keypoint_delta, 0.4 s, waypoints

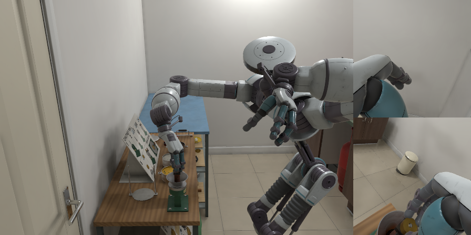R -26 680 1242, 0 100 0, 37 0 -93, 20, tips 19 38 153, 35 80 155, 8 76 153. L 237 342 825, -66 66 -35, -34 15 93, 119, tips 21 14 152, 30 -130 154, 6 -130 154. Base. Camera 1683, -1 33 94, 100 3 0

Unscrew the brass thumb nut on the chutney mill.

R503500496493500473511500530t506528491i497482494m500492497 L501500499500499500499499500 B500500500
